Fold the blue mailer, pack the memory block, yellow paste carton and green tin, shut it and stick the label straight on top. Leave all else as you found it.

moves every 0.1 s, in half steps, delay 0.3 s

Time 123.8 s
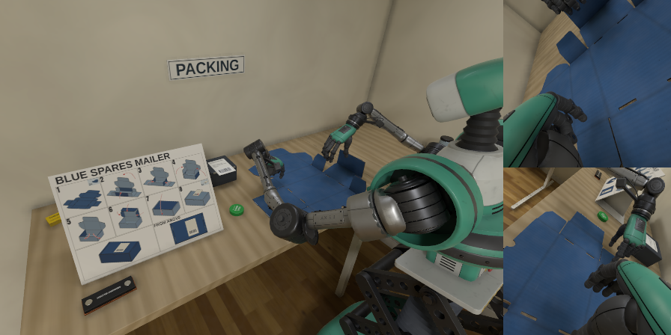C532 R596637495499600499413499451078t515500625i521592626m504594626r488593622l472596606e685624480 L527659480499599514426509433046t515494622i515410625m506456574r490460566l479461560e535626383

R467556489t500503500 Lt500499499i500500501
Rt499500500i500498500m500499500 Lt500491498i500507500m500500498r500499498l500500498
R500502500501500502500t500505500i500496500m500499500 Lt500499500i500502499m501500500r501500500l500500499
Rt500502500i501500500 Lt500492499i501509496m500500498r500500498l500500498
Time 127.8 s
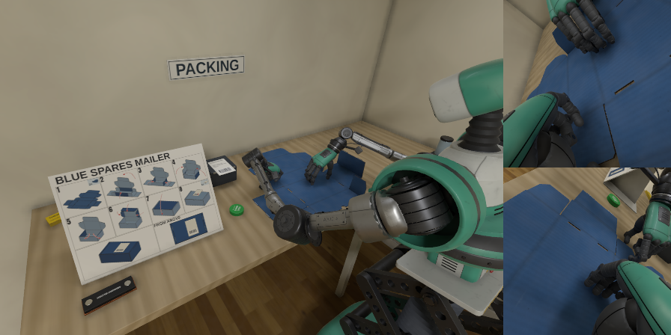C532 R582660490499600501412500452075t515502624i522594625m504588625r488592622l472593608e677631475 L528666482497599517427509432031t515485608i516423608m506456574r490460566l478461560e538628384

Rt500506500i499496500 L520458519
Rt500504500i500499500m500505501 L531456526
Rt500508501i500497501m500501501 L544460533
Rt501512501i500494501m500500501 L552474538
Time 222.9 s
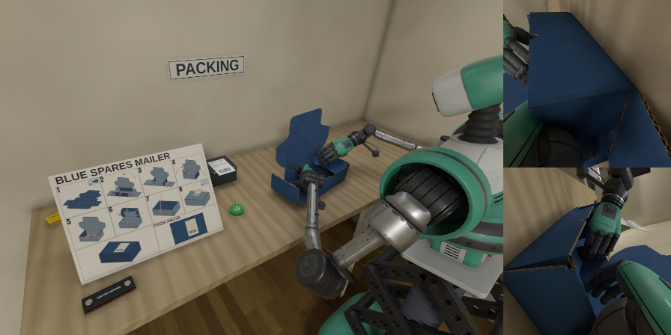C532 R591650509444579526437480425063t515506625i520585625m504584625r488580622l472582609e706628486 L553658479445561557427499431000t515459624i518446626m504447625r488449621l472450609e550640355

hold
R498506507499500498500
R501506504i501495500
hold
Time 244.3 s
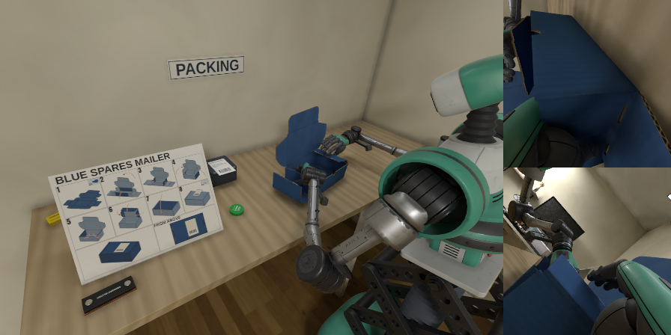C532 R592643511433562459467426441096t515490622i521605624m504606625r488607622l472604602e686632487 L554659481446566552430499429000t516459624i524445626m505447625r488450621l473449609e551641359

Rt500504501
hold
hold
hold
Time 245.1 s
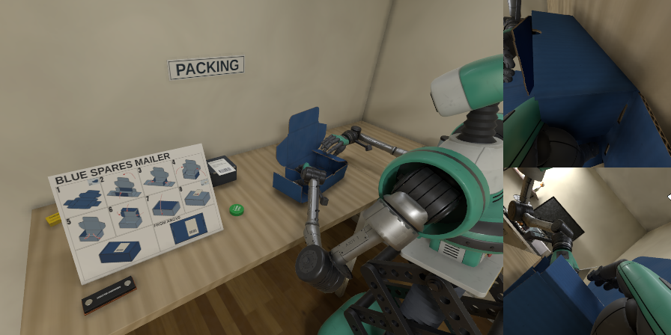C532 R592643511433562459467426441096t516490623i521605624m504606625r488607622l472604602e686632487 L554659481446566552430499429000t516459624i524445626m505447625r488449621l473449609e551641359

hold
hold
Rt499502501
hold
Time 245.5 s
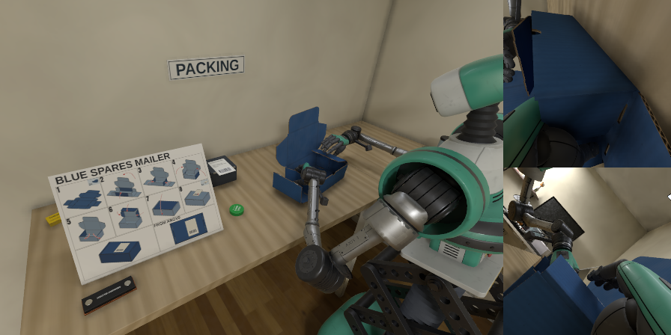C532 R592643511433562459467426441096t515491622i521605624m504606625r488607622l472604602e686632487 L554659481446566552430499429000t516459624i524445626m505447625r488450621l473449609e551641359

hold
hold
hold
Rt499503500
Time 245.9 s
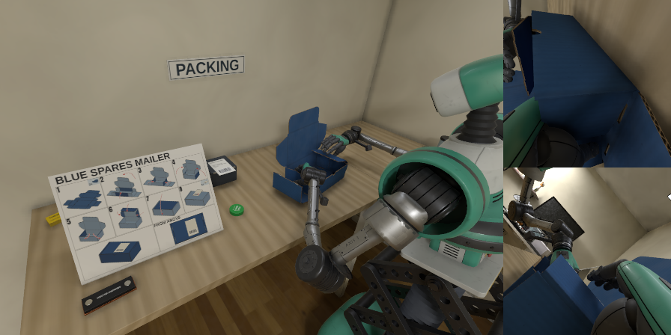C532 R592643511433562459467426441096t515490623i521605624m504606625r488607622l472604602e686632487 L554659481446566552430499429000t516458624i524445626m505447625r488449621l473449609e551641359

Rt499502500 Lt505473487
hold
R498502501501500502500t500507503i500494501m500495500r500494500l500496502
R501502502504500505500t500507502i500489501m500489500r500489500l501492504
R501504504504498507500i500489501m500488500r500489500l500492504
R501504502505496509500t499503501i500493499m500488500r500489500
R501502502505498509500i500493499m500488500r500489500l500494503
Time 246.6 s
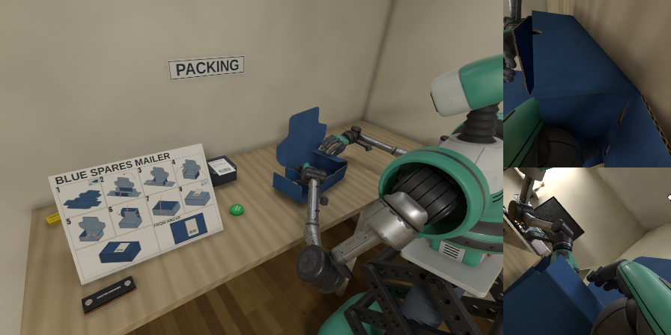C532 R592643511433562459468426441096t516491623i521601626m504603625r488603622l472602604e686632487 L554659481446566552430499429000t517459624i524445626m505447625r488449621l473449609e551641359

R501502502505498509500i500491499m500488500r500489500l501491503
R501506502506498506500t499501500i500491500m500495500r500496500l501489502
R499506503506500506500i500495500m500496500r500496500
R499506503508502504500t499504501i500499500m500499500r500494500l500494500e509496503
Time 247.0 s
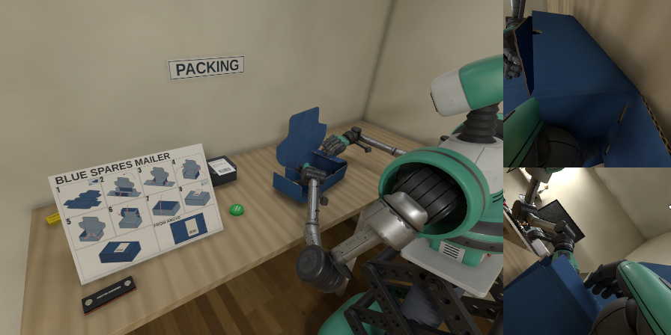C532 R593643511430559461473427438081t516493624i521589626m504588625r488589622l472594607e686632487 L554659481446566552430499429000t517458624i524445626m505447625r488449621l473449609e551641359

R499506503511502501500t499509502i500499500m500498500
R499506503512502498500t500510502i500497500m500498500l500497500
R499506503512504498500t499507501i500496500r500497500
R498506501512504498500i500496500
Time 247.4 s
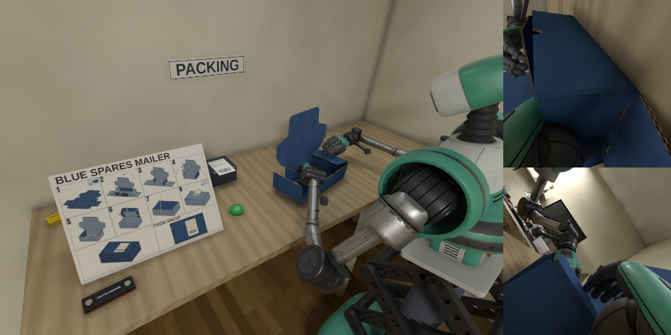C532 R593644512427559464476429434074t516494625i521584625m504582625r488582622l473583609e686632487 L554659481446566552430499429000t517458624i524445626m505447625r488449621l473449609e551641359

R498506501512504498500i500496500m500499500l500499500
R499506503512504498500m500498500l500498500
R499508503512506498500t499503500r499499500
R499506503508504498500i500498500r499498500
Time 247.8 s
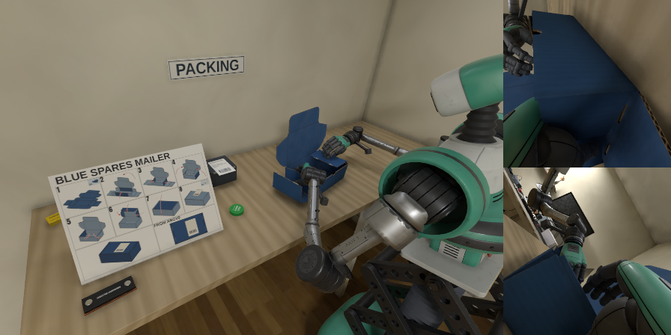C532 R593646512427562472473436428066t516500626i521581625m504581625r488578622l473580609e689632487 L554659481446566552430499429000t517458624i524445626m505447625r488449621l473449609e551641359

Rt500504500m500499500l500499500
Rm500498500l500498500
Ri500498500r500499500
Rr500498500
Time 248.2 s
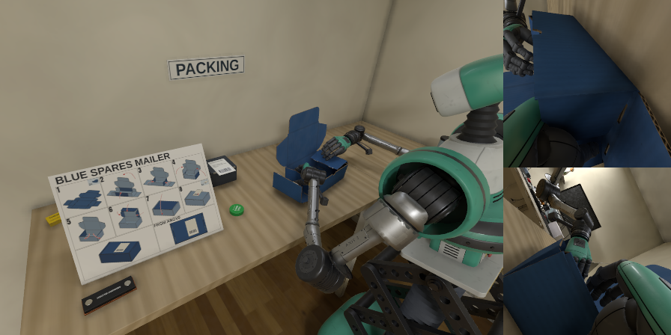C532 R593647513427565478470441425062t515502626i521579625m504579625r487577622l473579609e692632487 L554659481446566552430499429000t517458624i524445626m505447625r488449621l473449609e551641359

Rt500503500i500497500
Rl500499500
R499498498m500499500
Rt500504500r500499500l500498500
Rm500498500
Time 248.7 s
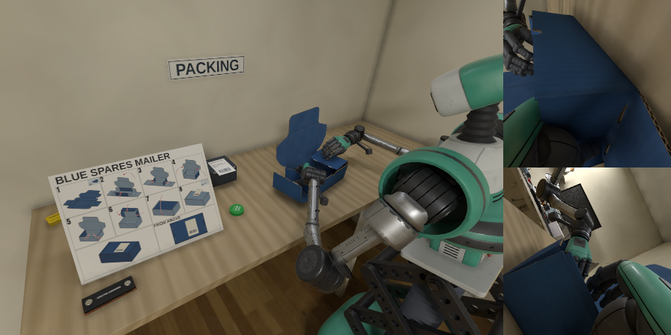C532 R593647513427565478470441425059t515503626i521578625m504577625r487575622l473577609e691632487 L554659481446566552430499429000t517458624i524445626m505447625r488449621l473449609e551641359

Rt500505500
Rt500505500i500498500r500499500
R498500501502500499500l500499500
R497502499508504498500t500506500i500497500m500499500r500498500
R497502497513508496500l500498500
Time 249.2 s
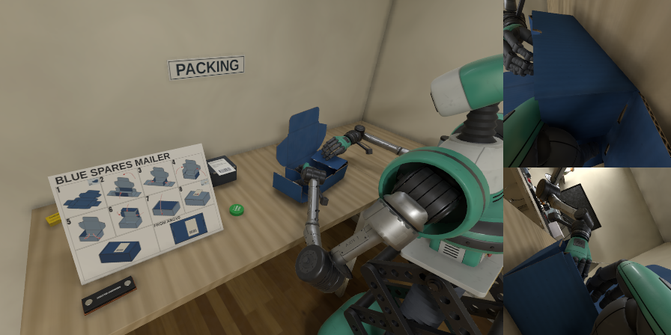C532 R593647513427565478470441425058t515504625i521577626m504575625r487573622l473575609e692632487 L554659481446566552430499429000t517458624i524445626m505447625r488449621l473449609e551641359

R494504495515510493500i500496500m500498500r500498500
R495504497515510493500t499506499i500496499m500497499r500498500l500498500
R495504497517510493500i500496499r500497500l500497500
R496504499517510493500t499507499i500495499m500497499r500497500l500496500
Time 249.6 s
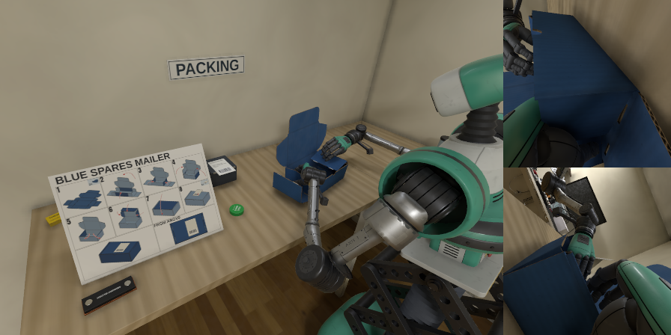C532 R592647513428568486465447422054t516506625i521576626m504574625r487572622l473574609e694632486 L554659481446566552430499429000t517458624i524445626m505447625r488449621l473449609e551641359

R496504501515508493500t500507500i500494500m500496500r500495500l500495500
R497506503513508494500t500507500i500494500m500495500l500496500 Lt506473488m500503499
R497506503511508495500t500507500i500494500m500495500r500496500l500496500
R497506503511510495500t500507499i500494499m500496500r500496500l500496500
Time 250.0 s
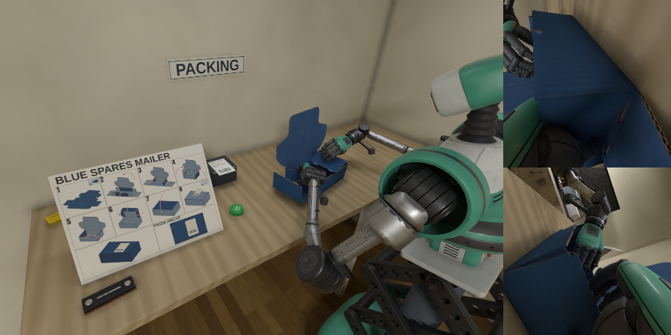C532 R592648513431573499457459420047t515510624i521572625m504571624r487568622l473570609e698632486 L554659481446566552430499429000t517458624i524445626m505447625r488449621l473449609e551641359

R497506503513510494500t500507499i500494499m500496500r500496500l500496500
R497506503511508495500t499507499i500494499m500496500r500496500l500496500
R497504503507504496500t499508500i500494499m500496500r500496500l500496500
Rt499509500i500494499m500496500
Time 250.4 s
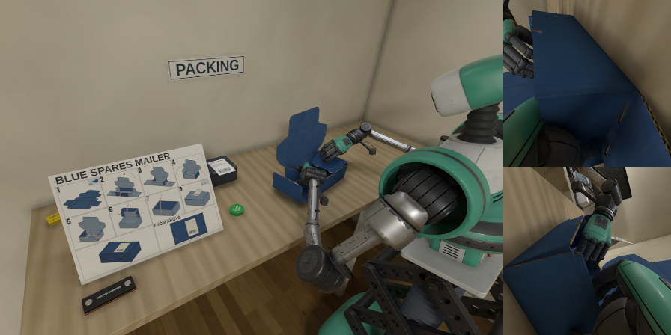C532 R591649514435575510450468420037t516515624i521567625m504565624r487563622l472565609e701631486 L554659481446566552430499429000t517459625i524446626m505447625r488449621l473449609e551641359

Rt500510499i500493499m500496500r500497500l500497500
Rt500511499i500492499m500496500r500497500l500497500
Rt500513498i499491498m500495499r500496500l500496500
Rt500515497i499491498m500496499r500496500
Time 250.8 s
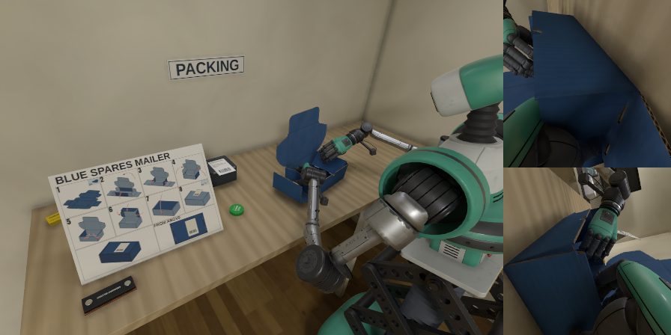C532 R591650514437576516447473420028t516519624i521563625m504561625r487559622l472560609e703630486 L554659481446566552430499429000t517459625i524446626m505447625r488449621l473449609e551641359

Rt500516497i499491498m500495499r500496499l500496500
Rt500513498i500493499m500498500
Rt499508499i500495499
Rt499506499i500497499m500501500
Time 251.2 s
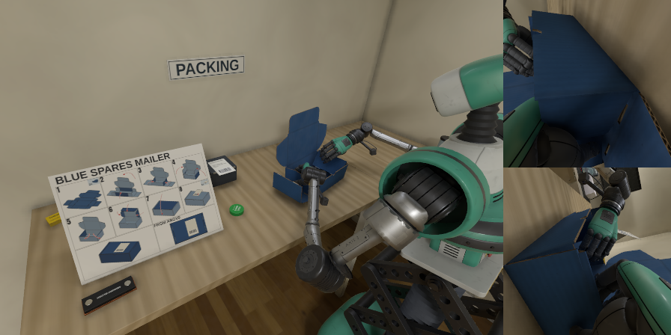C532 R591650514437576516447473420021t516521624i521559625m505555624r487554622l472556609e703630486 L554659481446566552430499429000t517459625i524445626m505447625r488449621l473449609e551641359

R496502499502502499500t500511498i500495498m500499500
R494506500507506496500t501523494i500489496m500496498
R494512502512510492500t501524494
R493516504515514489500t501526493i499487495m500494498r500497500l500498500
R493518504515512489500i499486495
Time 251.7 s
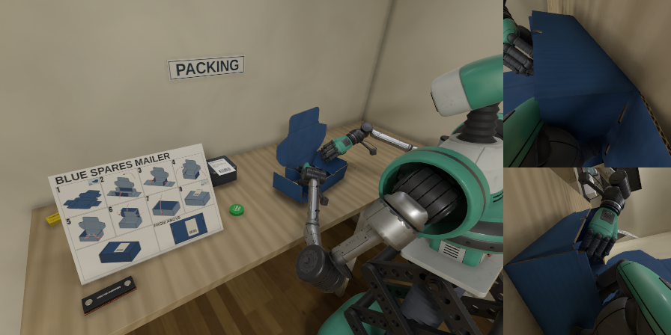C532 R591650514438576517446473420021t515520624i521558625m504555624r487553621l472554609e703630486 L554659481446566552430499429000t517459625i524445626m505447625r488449621l473449609e551641359

R494516506512508492500t503524493m500493498
R497516509506504494500t504524493i499487495
R499516511503500497500t504524493r501496498
R499514511501498497500t505524493i498488495m501493497
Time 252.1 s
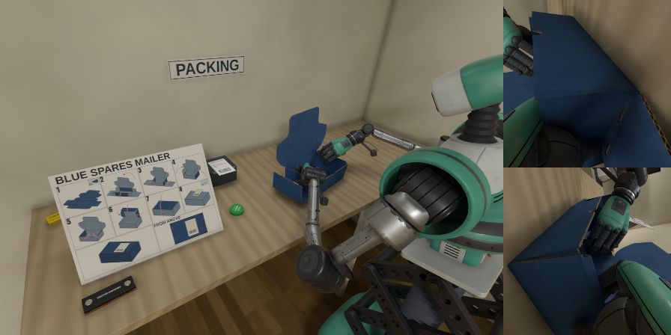C532 R591651515445578530438486423013t514526623i521555624m504553624r487551621l472553609e705628486 L554659481446566552430499429000t517459625i524445626m505447625r488449621l473449609e551641359

R500514513501496497500
R500514515502496499500t506524492i499486494m501492496r501495498
R500514515502498499500
R500514515501498497500t505524491i499484493m500491495
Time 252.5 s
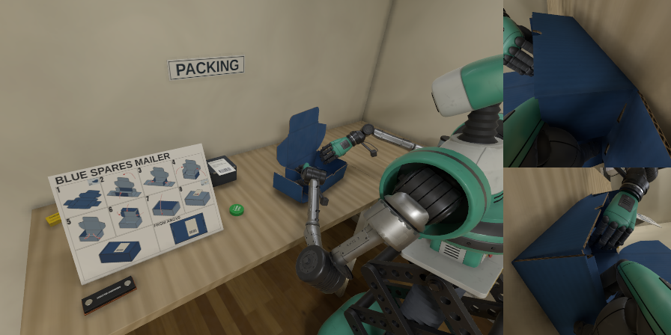C532 R592652516447578534437490423009t513529623i521554624m504552624r487550621l472552609e705628487 L554659481446566552430499429000t517459625i524445626m505447625r489449621l473449609e551641359

Rt505525491m500490495r501494497
hold
R500514513
Rt506524491i497484493r502493497
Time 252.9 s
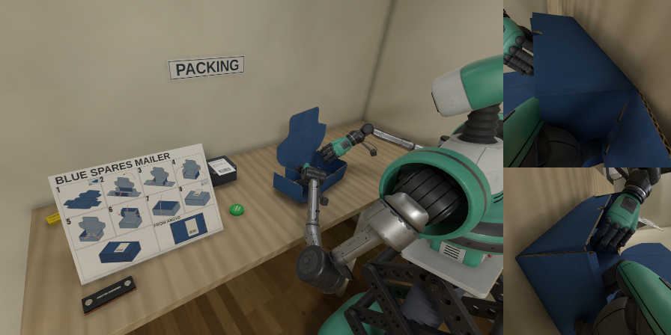C532 R592652516446577534439492421007t514531623i522554624m505552624r487550622l472552609e705628487 L554659481446566552430499429000t517458625i524445626m505447625r488449621l473449609e551641359

R500516513t506522492i497485493
R502522512t506519494i499486494
R502530512t506517494i502487494m500491495
R504538513497500499500t504520493i502488495m499495498r501496498
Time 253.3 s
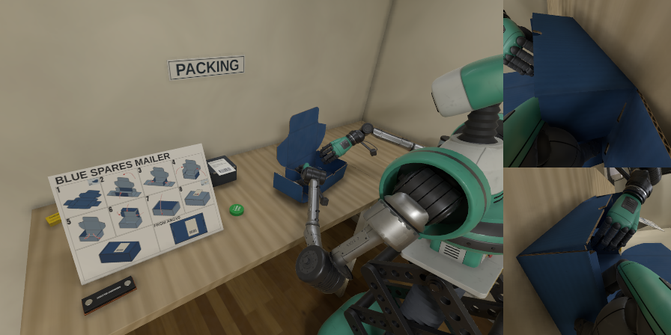C532 R592652517446577534439492421006t514531623i521553624m505552624r487550622l472552609e705628487 L554659481446566552430499429000t517458625i524445626m505447625r489449621l473449609e552641359

R505542511t503519494i499490496
R505542511t503518494i499491496l501499500
R505536509497500497500t504516495r500496498
R505530509r500496498
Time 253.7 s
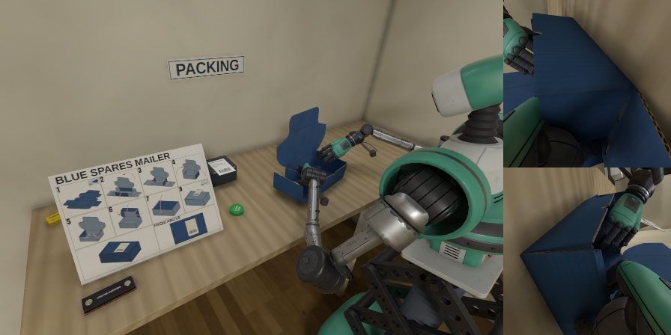C532 R592654517445577534440492421004t514532622i521551623m505551623r488550622l472552609e705628487 L554659481446566552430499429000t517458625i524445626m505447625r489449621l473449609e552641359

hold
hold
R504532507
R504538507t504513496i500491496m501495498
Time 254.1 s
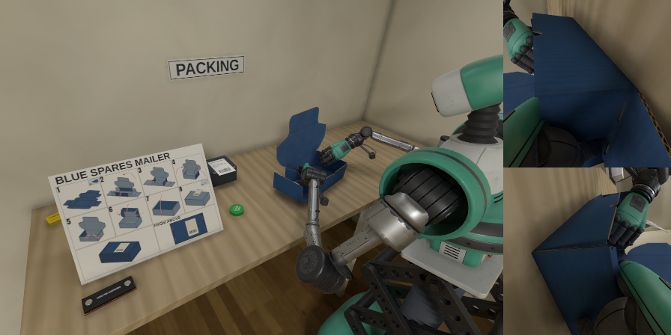C532 R592656518445577534440492420004t512534622i520553624m504553624r487552622l472553610e705629486 L554659481446566552430499429000t517458625i524445626m505447625r488449621l473449609e552641359

R504544507t504511497i500492497m501496498
R504548507t504510497i500493497r501497499
R504548507t504509497
R505546509500498500500t504509498i499494498
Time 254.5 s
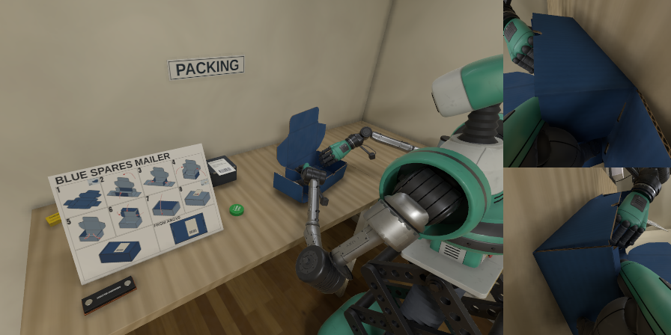C532 R592657517446577534440492421004t512534622i521553624m504553624r487552622l472553610e705629486 L554659481446566552430499429000t517458625i524445626m505447625r488449621l473449609e552641359

Rm500497499
Rt505512498i499491498m500493499l501498499
R505542509
Rt505513497i500490497
Rt504512497
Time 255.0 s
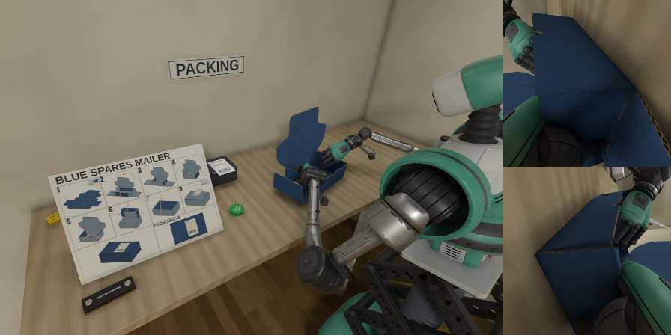C532 R592658517447578533439492421005t512532622i521552624m504552624r487552622l472553610e704629486 L554659480446566552430499429000t517459625i524446626m505447625r488449621l473449609e552641359

R505542509t504510497i499492497
R505544509t504509498i499493498l501499500
Rt504508499m500495498r500498499
R504546507t504507499i500494498
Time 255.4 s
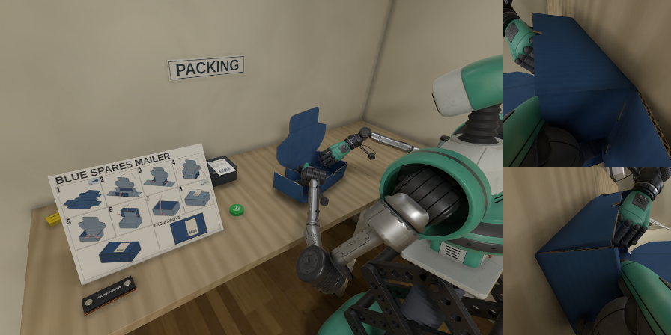C532 R592658517447578533439492421004t512532623i522552625m504551626r487552622l472552609e704629486 L554659480446567552430499429000t517459625i524446626m505447625r488449621l473449609e552641359

Rt504507499
Rt503507498
Rt503507498
Rt503506498i499495498
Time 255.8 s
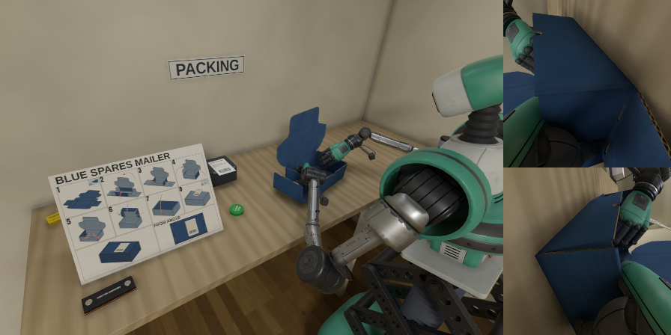C532 R592659517447579532439492421005t513531624i521551626m504551626r487551622l472552610e704629486 L554659480446567552430499429000t517459625i524446626m505447625r488449621l473449609e552641359

Rm501496498
Rt503506499
R505540509t502505500i500496499m500497499r500499500
R505530509t501502500i500499500m500499500
R505518509t500499500i500501500m499500500r500501500l500501500
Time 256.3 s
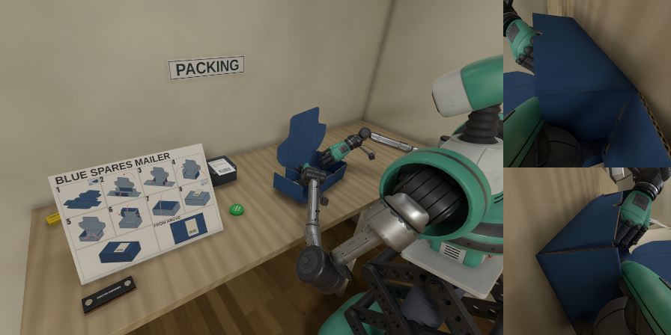C532 R592659517448579532439492421005t513531623i521551625m504551626r487551622l472552610e704629486 L554659480446567552430499429000t517458625i524445626m505447625r488449621l473449609e552641359

R503508510m500501499r500501500l500502500
R502496508t500498499i500502499m500502499r500502500l500503500
R502486508t500497499i500502499m500502499r500503500
R502478506501500502500t500494500i500507500m500507500r500509500l500506500
R500480500496502493500t501489501i500518499m500515499r500518500l500513500
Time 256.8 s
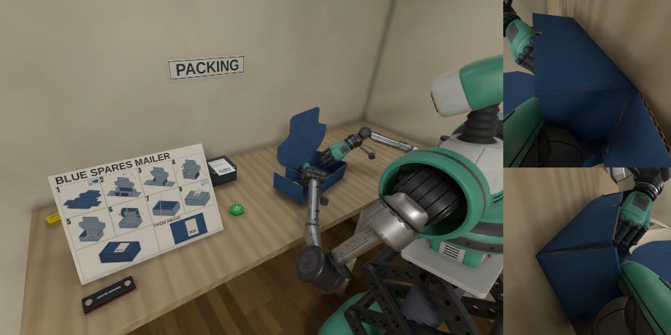C532 R592658517448579532440492421008t513530624i521553626m503552626r487553622l472553610e704629486 L554659481447567552430499429000t517458625i524445626m505447625r489450621l473449609e551641359

R496488495491504486500t502485501i500524498m501521499r501520499l500517500
R494494494490506480500t502483501i500521499m501518499r501520499l500521500
R496498493489506476500t501482500i500517500m501519500r501513500l500522499
R496498493489506476500t501486500i500511501m500514500r500514500l500515500e472482519
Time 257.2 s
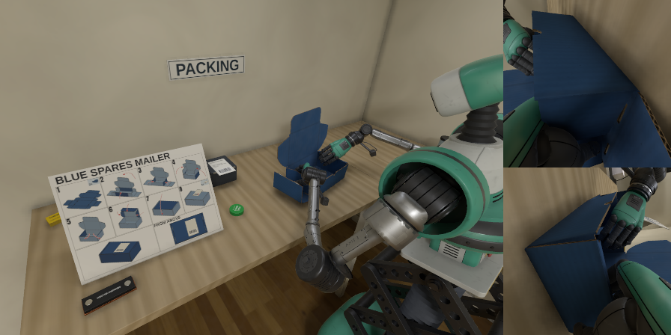C532 R593655518449580532439493421021t513524623i521561626m503560626r487562622l472560610e704628488 L555659481447567552430499429000t518458625i524445626m505447625r489450621l473449609e552641359

R496498493487506477500t500493500l502508500
R496498493486508475500t500499500
R494500494488508474500t500503500l501503499
R494500494488506474500t500504500
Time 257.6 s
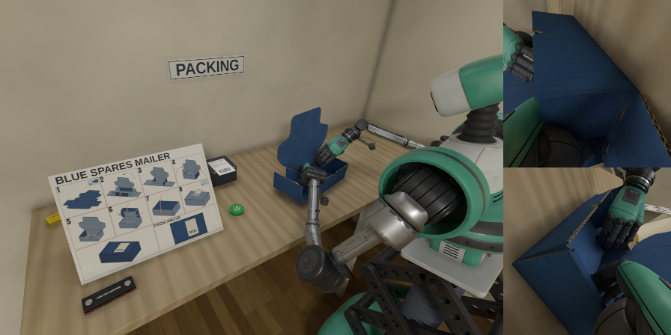C532 R592654516464589528435497424066t515504624i521586625m504584625r488583622l471586610e698625491 L555659481447567552430499429000t518458624i524445626m505447625r489449621l473449609e552641359

R496500493489506476500l499503499
R496498493489506476500
R496500493489506476500
R494504495490506480500
